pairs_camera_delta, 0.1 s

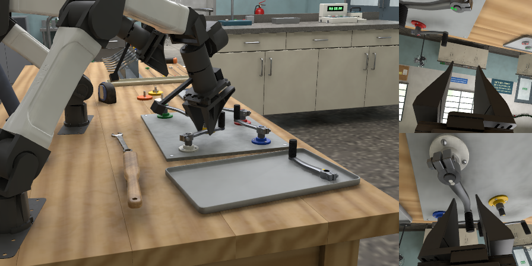R 12 -10 1093, 29 79 54, -70 -21 69, 34. L -106 -177 1341, 80 47 38, -27 -27 92, 40. Camera 349, -1 -96 -29

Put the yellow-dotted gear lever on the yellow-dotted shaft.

R: position x=+5 y=-11 z=-5 rotation rx=+0.3 ry=+0.9 rz=+0.1 | L: rotation rx=+0.0 ry=+0.0 rz=-0.1
